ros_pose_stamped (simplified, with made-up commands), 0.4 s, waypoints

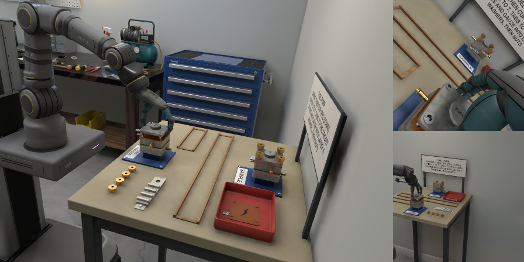R 492 -35 101, 0 -1 -100, 100 0 0, 66, tips 13 0 105, 18 78 106, 3 79 105. Base. Camera 788 -735 420, -22 89 -39, 96 28 9
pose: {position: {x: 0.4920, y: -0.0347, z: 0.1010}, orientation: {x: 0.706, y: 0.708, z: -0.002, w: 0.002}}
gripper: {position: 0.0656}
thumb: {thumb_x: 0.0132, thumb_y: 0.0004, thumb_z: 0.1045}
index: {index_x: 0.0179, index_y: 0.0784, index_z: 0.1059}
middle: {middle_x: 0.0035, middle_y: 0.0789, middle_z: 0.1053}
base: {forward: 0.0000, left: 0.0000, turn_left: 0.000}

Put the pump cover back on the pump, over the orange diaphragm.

pose: {position: {x: 0.4919, y: -0.0345, z: 0.0887}, orientation: {x: 0.706, y: 0.708, z: -0.002, w: 0.002}}
gripper: {position: 0.0508}
thumb: {thumb_x: 0.0128, thumb_y: 0.0121, thumb_z: 0.1057}
index: {index_x: 0.0178, index_y: 0.0715, index_z: 0.1064}
middle: {middle_x: 0.0035, middle_y: 0.0742, middle_z: 0.1053}
base: {forward: -0.0001, left: 0.0000, turn_left: 0.000}
